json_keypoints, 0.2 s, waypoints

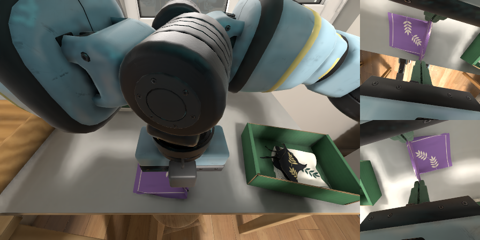R 453 -1 895, 0 0 -100, -1 100 0, 2. L 349 -3 893, 5 0 -100, 1 -100 0, 2. Base. Head 0 46. Camera 241 0 1153, 70 0 -72, 0 -100 0
{"right": {"points": [453.3, -0.4, 1014.8, 453.0, -11.5, 894.8, 452.8, 10.2, 894.7]}, "left": {"points": [343.1, -2.8, 1013.2, 348.6, -13.8, 893.3, 348.4, 7.9, 893.3]}, "base": [0.0, 0.0, 0.000], "head": [-0.001, 0.799]}

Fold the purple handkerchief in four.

{"right": {"points": [454.1, 20.4, 1011.8, 454.0, 10.3, 891.8, 453.8, 30.3, 891.8]}, "left": {"points": [343.2, 18.0, 1010.2, 348.7, 6.9, 890.3, 348.5, 29.1, 890.3]}, "base": [0.0, -0.1, 0.000]}
